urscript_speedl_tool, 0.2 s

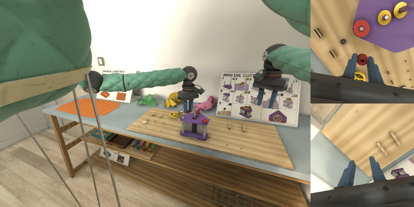R 480 266 619, 0 100 0, -57 0 82, 34. L 171 355 788, 1 100 1, -91 1 -42, 24. Base. Camera 458, -2 36 93, 100 5 0

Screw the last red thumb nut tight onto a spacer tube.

speedl(in_tool([0.000, 0.000, 0.000, 0.00, 0.00, 0.00]), a=5) # right
rq_move(177) # right
speedl(in_tool([0.096, 0.117, -0.114, -0.02, -0.01, -0.64]), a=5) # left
rq_move(254) # left
set_base([0.000, 0.000, 0.00])
